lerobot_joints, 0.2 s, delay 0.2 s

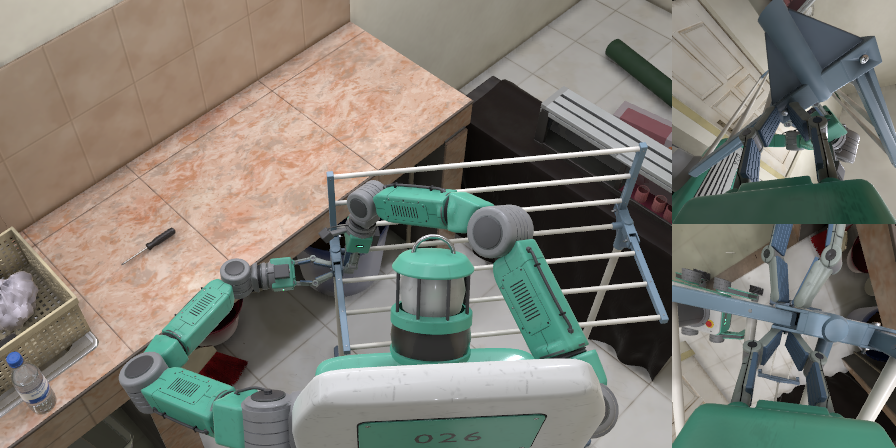R joints 116 -15 47 62 -24 -58 135, 513 132 152, -12 23 -97, 99 5 -11, 7. L joints 46 53 120 94 -22 -52 -122, 508 182 148, 6 -100 0, 90 5 43, 13. Torso joints 231. Base. Camera -669 139 1821, 62 1 -79, -3 -100 -4
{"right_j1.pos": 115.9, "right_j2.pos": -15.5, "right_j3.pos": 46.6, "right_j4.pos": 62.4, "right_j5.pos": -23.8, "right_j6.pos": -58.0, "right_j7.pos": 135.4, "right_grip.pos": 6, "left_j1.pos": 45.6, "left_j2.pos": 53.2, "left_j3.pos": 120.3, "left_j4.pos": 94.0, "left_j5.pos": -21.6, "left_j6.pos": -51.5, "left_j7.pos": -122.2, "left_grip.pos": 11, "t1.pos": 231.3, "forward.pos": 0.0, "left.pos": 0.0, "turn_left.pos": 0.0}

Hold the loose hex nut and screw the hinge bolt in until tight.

{"right_j1.pos": 115.9, "right_j2.pos": -15.5, "right_j3.pos": 46.6, "right_j4.pos": 62.3, "right_j5.pos": -23.8, "right_j6.pos": -58.0, "right_j7.pos": 135.5, "right_grip.pos": 5, "left_j1.pos": 54.5, "left_j2.pos": 55.3, "left_j3.pos": 107.5, "left_j4.pos": 93.9, "left_j5.pos": -11.9, "left_j6.pos": -50.0, "left_j7.pos": -76.9, "left_grip.pos": 11, "t1.pos": 230.8, "forward.pos": 0.0, "left.pos": -0.1, "turn_left.pos": 0.0}
